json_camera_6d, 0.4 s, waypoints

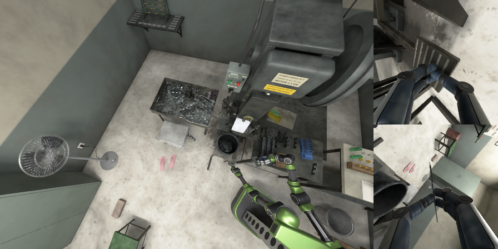R 706 360 1217, -88 36 30, -17 34 -92, 0, tips 0 -10 144, 12 3 145, -12 3 145. L 672 598 1859, 9 -34 94, 2 94 34, 0, tips 0 -1 142, 12 -6 147, -12 -6 146. Base. Camera 2167, -9 -33 -94
{"right": {"position": [0.706, 0.360, 1.217], "rotation": [0.435, 0.868, 0.241, -0.171, 0.342, -0.924], "gripper": 0.000, "thumb": [0.000, -0.010, 0.144], "index": [0.012, 0.003, 0.145], "middle": [-0.012, 0.003, 0.145]}, "left": {"position": [0.672, 0.598, 1.859], "rotation": [0.995, 0.008, -0.097, 0.025, 0.940, 0.339], "gripper": 0.000, "thumb": [0.000, -0.001, 0.142], "index": [0.012, -0.006, 0.147], "middle": [-0.012, -0.006, 0.146]}, "base": [0.000, 0.000, 0.000]}

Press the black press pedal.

{"right": {"position": [0.705, 0.359, 1.218], "rotation": [0.435, 0.868, 0.239, -0.171, 0.340, -0.925], "gripper": 0.000, "thumb": [0.000, 0.014, 0.132], "index": [0.012, -0.019, 0.133], "middle": [-0.012, -0.019, 0.132]}, "left": {"position": [0.677, 0.612, 1.895], "rotation": [0.995, 0.007, -0.099, 0.026, 0.944, 0.328], "gripper": 0.000, "thumb": [0.000, 0.000, 0.143], "index": [0.012, -0.001, 0.145], "middle": [-0.012, 0.000, 0.145]}, "base": [0.000, 0.000, 0.000]}
